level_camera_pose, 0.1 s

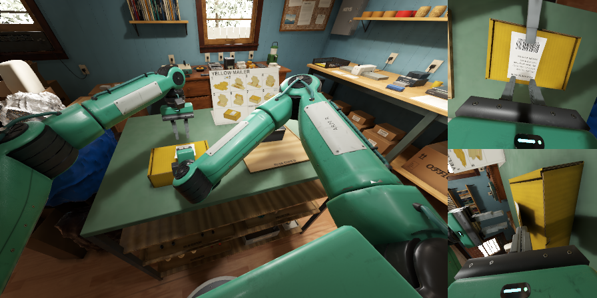R -143 381 389, -34 40 85, 9 92 -39, 0. L -165 356 484, 5 98 -20, -97 -1 -25, 30. Base. Head -20 41. Camera 488, 0 66 75, 100 0 0
R464595347466540585509592461000 L459589371505598480403499475030 B500500500 E500500

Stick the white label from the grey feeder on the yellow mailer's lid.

R465598346466540585509592461000 L459595370505598479403499475030
